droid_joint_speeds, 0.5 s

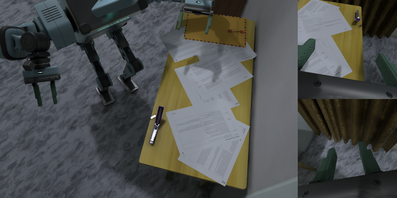R joints 26 108 45 126 -105 86 61, 512 -418 243, 70 -31 -64, -32 -94 11, 40. L joints 97 62 -14 127 -86 77 7, 502 239 241, 60 -63 -50, -75 -65 -7, 110. Torso joints 194. Camera 1049 -322 986, -41 25 -87, 53 85 0

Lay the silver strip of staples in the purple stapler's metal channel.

[0.66, -0.41, -0.67, 0.14, 0.00, 0.04, -0.23, 0.63, 0.01, 0.00, 0.00, 0.00, 0.00, 0.00, 0.00, 0.00, -0.001]
